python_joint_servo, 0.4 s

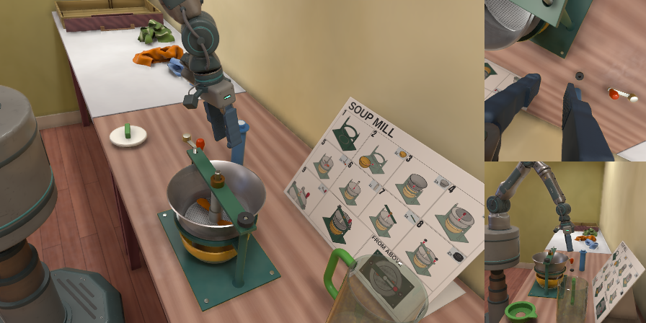R joints 44 37 110 -1 20 -30, 438 -397 946, 15 -15 -98, 24 96 -11, 43. Torso joints 256. Camera -125 -855 1413, 66 45 -60, 61 -79 8
arm.servo_j([0.771, 0.644, 1.923, -0.012, 0.352, -0.523])
arm.gripper.move(0.043)
torso.move(0.256)

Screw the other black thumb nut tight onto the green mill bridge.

arm.servo_j([0.721, 0.799, 1.796, -0.001, 0.491, -1.101])
